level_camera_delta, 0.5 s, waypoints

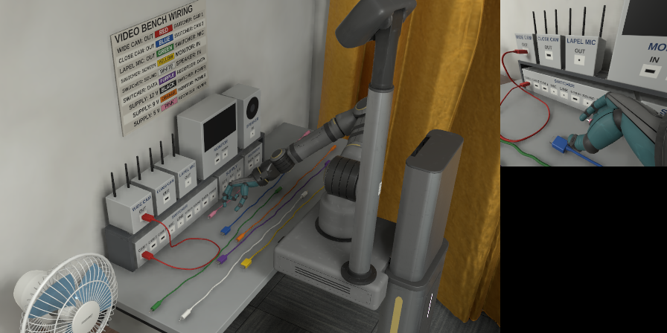R -61 1097 1564, -34 76 -55, -88 -6 47, 17, tips 13 19 104, 13 60 105, 6 36 62. Base. Camera 1174, 0 52 85, 100 0 0

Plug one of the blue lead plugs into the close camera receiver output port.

R511519508492508497499t500500500i500500500m500500500 B500500500
